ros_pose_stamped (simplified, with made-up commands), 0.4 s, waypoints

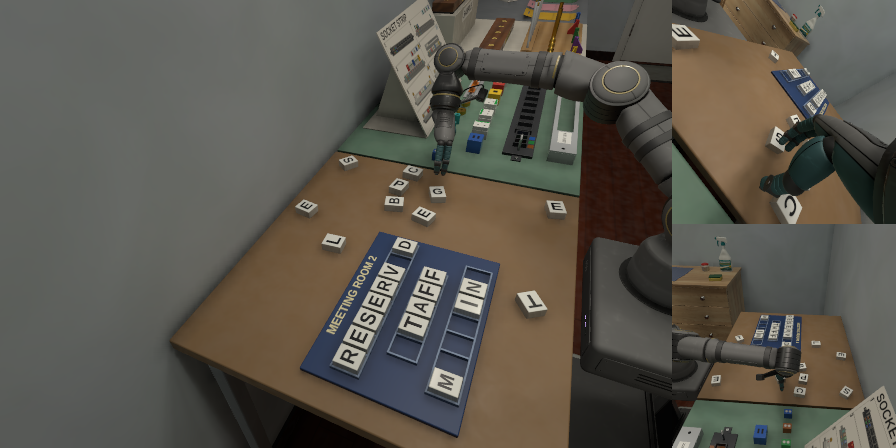R 508 -118 54, 1 0 -100, -16 99 0, 47, tips 12 10 105, 18 70 105, 4 70 105. Base. Camera 362 676 556, 36 -67 -65, -90 -43 -6
pose: {position: {x: 0.5082, y: -0.1178, z: 0.0542}, orientation: {x: -0.079, y: 0.997, z: 0.000, w: 0.004}}
gripper: {position: 0.0474}
thumb: {thumb_x: 0.0122, thumb_y: 0.0096, thumb_z: 0.1045}
index: {index_x: 0.0181, index_y: 0.0696, index_z: 0.1052}
middle: {middle_x: 0.0038, middle_y: 0.0696, middle_z: 0.1053}
base: {forward: 0.0000, left: 0.0000, turn_left: 0.000}

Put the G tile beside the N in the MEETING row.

pose: {position: {x: 0.4985, y: -0.0559, z: 0.0422}, orientation: {x: -0.202, y: 0.979, z: 0.003, w: 0.003}}
gripper: {position: 0.0508}
thumb: {thumb_x: 0.0123, thumb_y: 0.0076, thumb_z: 0.1045}
index: {index_x: 0.0181, index_y: 0.0711, index_z: 0.1052}
middle: {middle_x: 0.0039, middle_y: 0.0713, middle_z: 0.1053}
base: {forward: 0.0000, left: -0.0009, turn_left: 0.000}
